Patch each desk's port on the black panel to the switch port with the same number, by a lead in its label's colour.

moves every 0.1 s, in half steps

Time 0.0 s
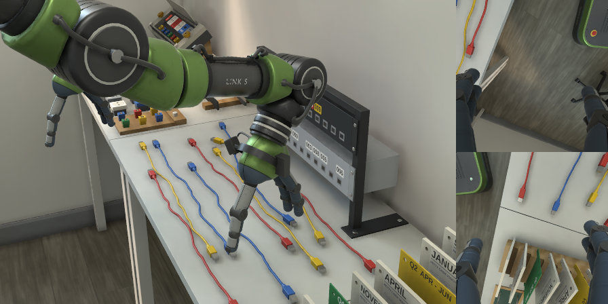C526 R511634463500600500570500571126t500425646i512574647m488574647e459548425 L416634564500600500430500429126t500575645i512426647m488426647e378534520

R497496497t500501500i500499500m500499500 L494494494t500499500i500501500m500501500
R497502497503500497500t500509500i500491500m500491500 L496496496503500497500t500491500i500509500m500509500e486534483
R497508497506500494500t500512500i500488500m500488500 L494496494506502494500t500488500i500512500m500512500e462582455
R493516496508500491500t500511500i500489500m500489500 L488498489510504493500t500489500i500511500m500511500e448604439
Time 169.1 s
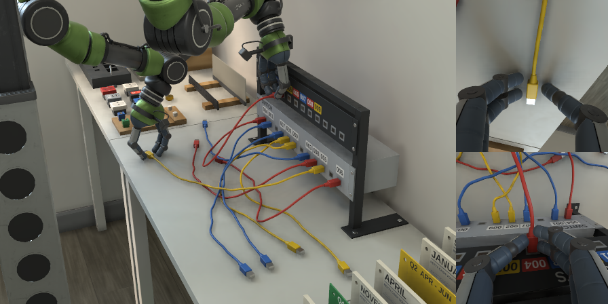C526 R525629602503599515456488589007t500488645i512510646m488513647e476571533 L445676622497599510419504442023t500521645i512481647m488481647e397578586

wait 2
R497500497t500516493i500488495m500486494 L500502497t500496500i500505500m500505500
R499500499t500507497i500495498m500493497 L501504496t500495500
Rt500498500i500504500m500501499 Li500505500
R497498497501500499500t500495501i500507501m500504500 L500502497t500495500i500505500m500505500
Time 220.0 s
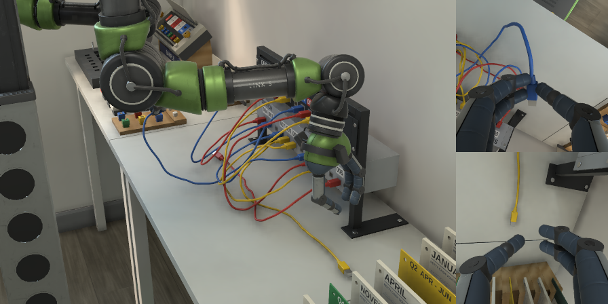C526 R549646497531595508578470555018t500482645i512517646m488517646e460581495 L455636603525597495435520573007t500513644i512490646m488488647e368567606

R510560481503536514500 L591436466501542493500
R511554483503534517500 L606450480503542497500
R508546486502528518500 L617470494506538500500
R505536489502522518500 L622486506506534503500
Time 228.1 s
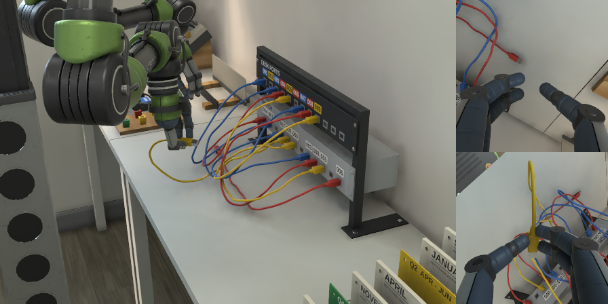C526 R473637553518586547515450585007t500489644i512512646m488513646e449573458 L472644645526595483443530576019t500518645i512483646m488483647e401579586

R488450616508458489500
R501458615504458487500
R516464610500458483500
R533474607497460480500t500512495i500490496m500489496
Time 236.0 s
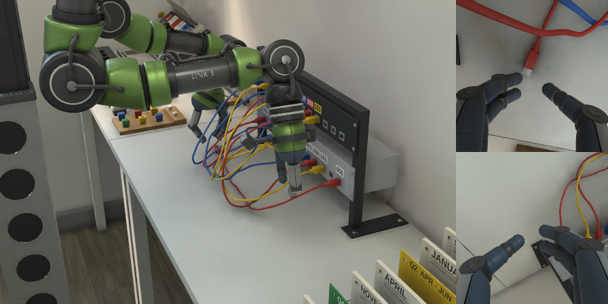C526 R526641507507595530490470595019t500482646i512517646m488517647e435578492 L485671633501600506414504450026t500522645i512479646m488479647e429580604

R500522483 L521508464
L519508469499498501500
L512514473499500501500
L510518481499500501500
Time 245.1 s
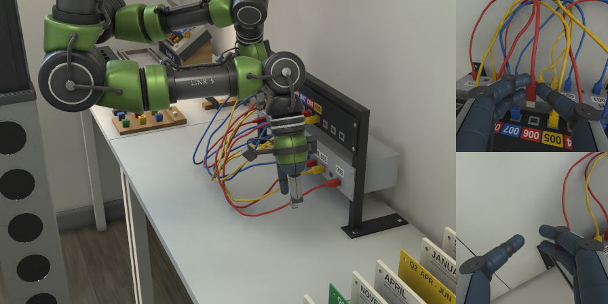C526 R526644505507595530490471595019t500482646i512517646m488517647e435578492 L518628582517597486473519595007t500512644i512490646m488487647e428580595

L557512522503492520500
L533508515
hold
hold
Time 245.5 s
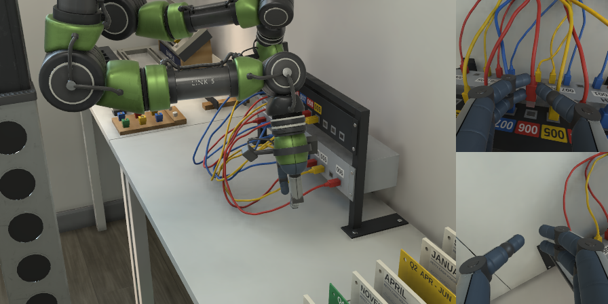C526 R526644505507595530490471595019t500482646i512517646m488517647e435578492 L524629584511599487470516594007t500512644i512490646m488487647e439578593

L497498500500500500500
hold
hold
L511502505
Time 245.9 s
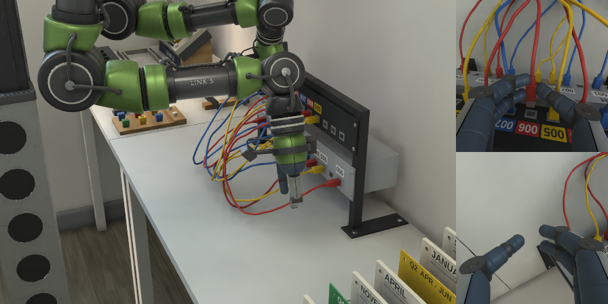C526 R526644505507595530490471595019t500482646i512517646m488517647e435578492 L524629584511599487470516594007t500512644i512490646m488487647e440578593

L523502511499498499500
L527502512
L523500511
L521498510
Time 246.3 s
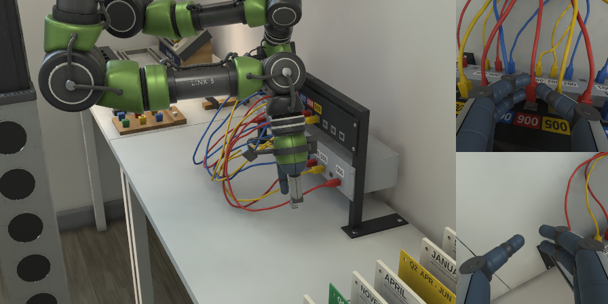C526 R526644505507595530490471595019t500482646i512517646m488517647e435578492 L529630586511598486469516594007t500512644i512490646m488487647e443577593

L521498510
L527498512
L530500515
L526500514
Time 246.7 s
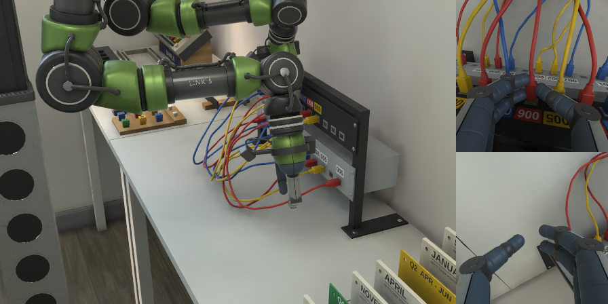C526 R526644504508595530490471595019t500482646i512517646m488517647e435578492 L531629587510599486469516594007t500512644i512489646m488487647e447575593

hold
hold
L514500508
L509500505
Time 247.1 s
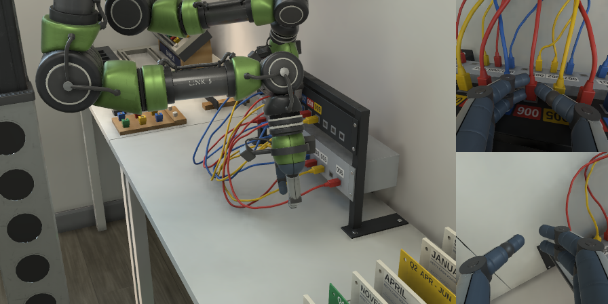C526 R526644504508595530490471595019t500482646i512517646m488517647e435578492 L532629587510599486469516594007t500512644i512489646m488487647e447575593

L503500503
L499500501
L493500499
hold
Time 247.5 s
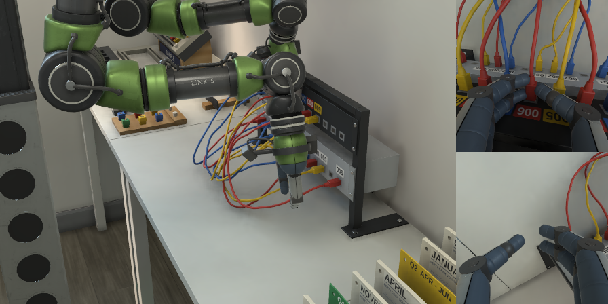C526 R526644505507595530490471595019t500482646i512517646m488517647e435578492 L531629587511599487469516594007t500512644i512489646m488487647e446576593

hold
hold
Lt500485493i500514494
L497500500t500489496i500509496m500512495
Lt500499500i500501499m500503498
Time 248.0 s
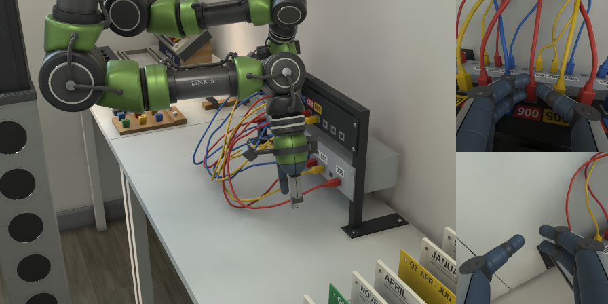C526 R526644505507595530490471595019t500482646i512517646m488517647e435578492 L531629587511598487469516594007t500512644i512489646m488487647e446576593

L497498500t500505501i500495500m500497499
L489480497499504496500t500506501i500494500m500496499
L473462493498506490500t500507502i500494501
L442458486501508484500i500497501
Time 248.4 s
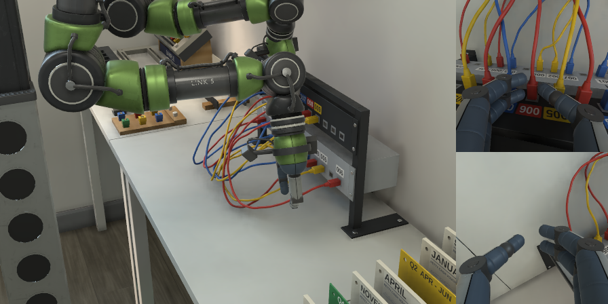C526 R526644505507595530490471595019t500482646i512517646m488517647e435578492 L530628586512598486470517594015t500516645i512485646m488484646e443577593

L411464480501510482500t500501500
L388472481502510480500
L387474485503510483500t500499500
L421482493503508489500
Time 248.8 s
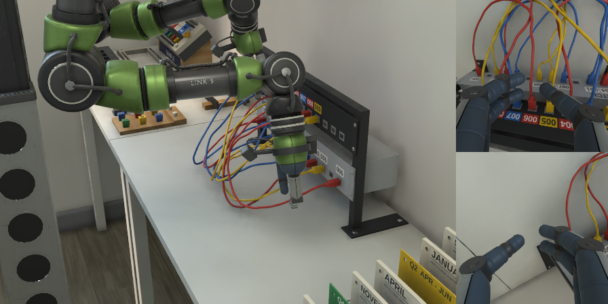C526 R526644505507595530490471595019t500482646i512517646m488517647e435578492 L513621583524596487479519596019t500518645i512483647m488483646e422581596

L462492499500504494500
L492498500
hold
hold
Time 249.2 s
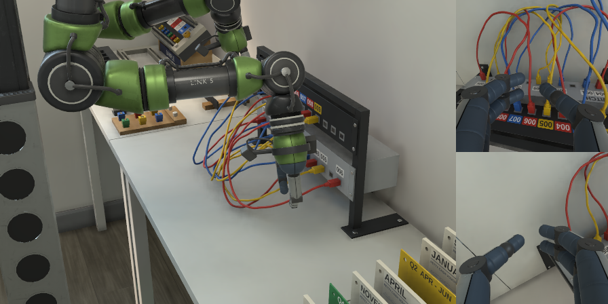C526 R526644505507595530490471595019t500482646i512517646m488517647e435578492 L508620583526596486481519596019t500518646i512483647m488483646e416581598

Rt500496500i500504500m500504500 L460486501501502496500t500504500i500496500m500496501
Rt500487500i500512500m500513500 L419472503503506489500t500512500i500488500m500488501
Rt500485500i500515500m500515500 L390462505504508484500t500515500i500485500m500485500
L387460508501510484500
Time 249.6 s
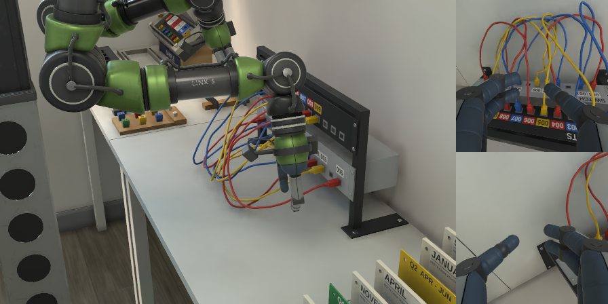C526 R526644505507595530490471595038t500472646i512526646m488526647e435578492 L498616583530594487484519597037t500527646i512474647m488474647e404580602

L400464509501508487500
L419470506501506490500
L451482502
hold
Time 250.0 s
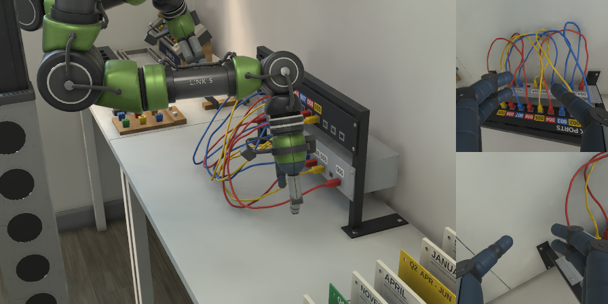C526 R526644505508595530490471595049t500466646i512533646m488533647e435578492 L482610584537592486490519598049t500534646i512468647m488467646e389576612

hold
hold
hold
hold
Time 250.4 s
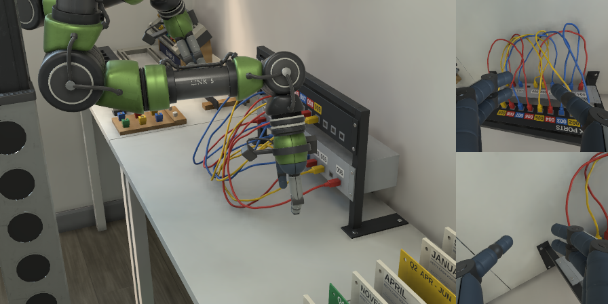C526 R526644505507595530490471595050t500466646i512533646m488533647e435578492 L482610584536592486490519598049t500534646i512467647m488467646e389576612

hold
hold
hold
hold
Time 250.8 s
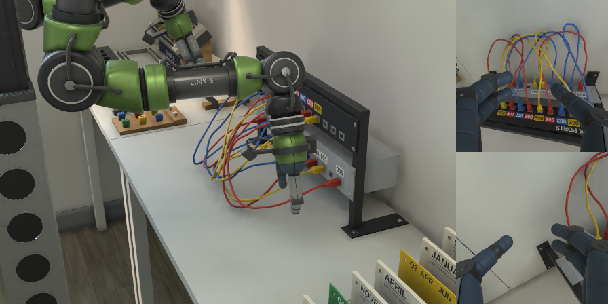C526 R526644505507595530490471595050t500466646i512533646m488533647e435578492 L482610584536592486490519598049t500534646i512467647m488467646e389576612

hold
hold
hold
hold
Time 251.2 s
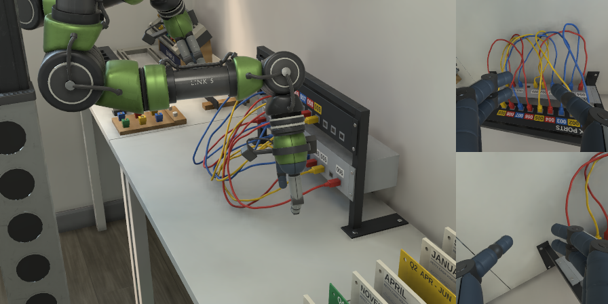C526 R526644505507595530490471595050t500466646i512533646m488533647e435578492 L482610584536592486490519598049t500534646i512467647m488467646e389576612

done
